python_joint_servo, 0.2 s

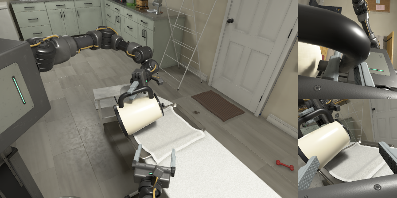R joints 64 12 -91 68 0 39 -116, 564 144 1054, -10 99 3, 100 10 0, 108. L joints 64 80 -76 102 -38 70 -57, 404 342 1134, -13 -98 -15, -18 -12 98, 23. Torso joints 816. Camera 641 -299 1596, -20 79 -58, 97 26 3
right.servo_j([1.118, 0.203, -1.583, 1.195, 0.002, 0.682, -2.025])
right.gripper.move(0.108)
left.servo_j([1.123, 1.392, -1.323, 1.780, -0.661, 1.217, -0.993])
left.gripper.move(0.023)
torso.move(0.816)

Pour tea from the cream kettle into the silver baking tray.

right.servo_j([1.118, 0.206, -1.584, 1.200, 0.003, 0.680, -2.026])
left.servo_j([1.114, 1.388, -1.318, 1.768, -0.649, 1.235, -0.975])
left.gripper.move(0.013)
